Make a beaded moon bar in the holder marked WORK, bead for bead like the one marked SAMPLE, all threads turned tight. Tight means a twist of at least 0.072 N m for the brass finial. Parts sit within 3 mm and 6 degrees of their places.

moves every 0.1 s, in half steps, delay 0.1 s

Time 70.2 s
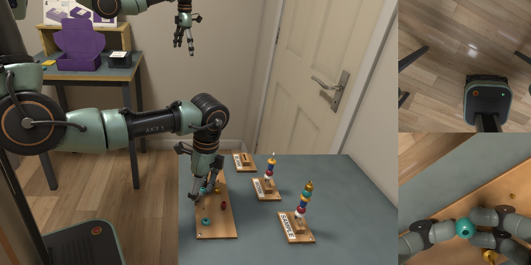C532 R508624373500600500543500590009t500485629i512512630m488510631e436557340 L486576545500600500547500412126t500575645i512426647m488426647e417530508

R513440502
R536432508
R562426510
R580424515
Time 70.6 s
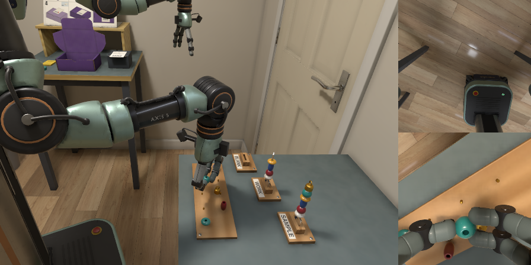C532 R513611374500600500543500590009t500485629i512512630m488510631e443553339 L486576545500600500547500412126t500575645i512426647m488426647e417530508

R591422516
R595420517
R593432517
R589454517
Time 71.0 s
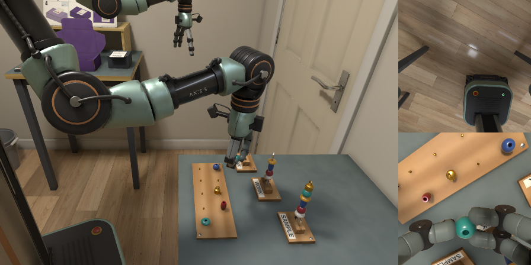C532 R530598377500600500543500590009t500485629i512512630m488510631e456549347 L487576545500600500547500412126t500575645i512426647m488426647e417530508

R582474516
R573492513i500497499m500496498
R558500511t500505498i500496498m500495497
R538502507
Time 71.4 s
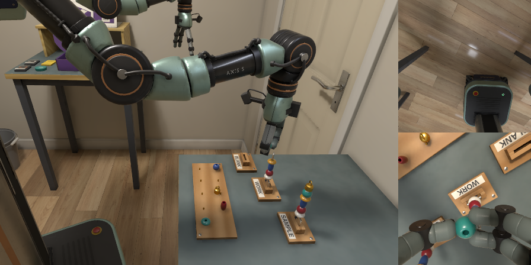C532 R547592380499600501543500590009t500485629i512512630m488510631e470541360 L486576545500600500547500411126t500575645i512426647m488426647e417530508

R518500503
hold
R497496499
hold
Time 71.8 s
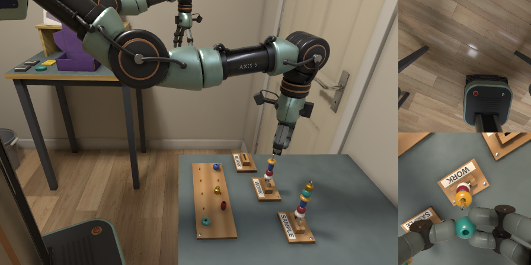C532 R553593381499600500543500590009t500485629i512511630m488510631e475537365 L486576545500600500547500411126t500575645i512426647m488426647e416530508

hold
R494500502
R490504501
R488506502
